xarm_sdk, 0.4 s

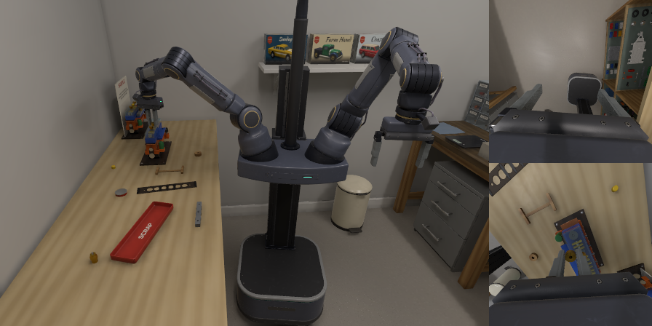R -70 -652 197, 0 1 -100, -17 -99 -1, 21. L 495 237 321, 0 0 -100, 0 -100 0, 110. Base. Camera 1243 -130 697, -88 -6 -47, -7 100 1
right.set_servo_cartesian([-70.2, -652.1, 196.6, -179.6, -0.2, -9.9])
right.set_gripper_position(162)
left.set_servo_cartesian([494.9, 236.7, 320.9, -180.0, 0.1, 0.0])
left.set_gripper_position(850)
base.move(0.0, 0.0, 0.0)

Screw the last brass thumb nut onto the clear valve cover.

right.set_servo_cartesian([-163.2, -683.8, 205.0, -179.9, 0.0, 6.5])
right.set_gripper_position(128)
left.set_servo_cartesian([494.4, 236.4, 321.3, -180.0, 0.1, 0.0])
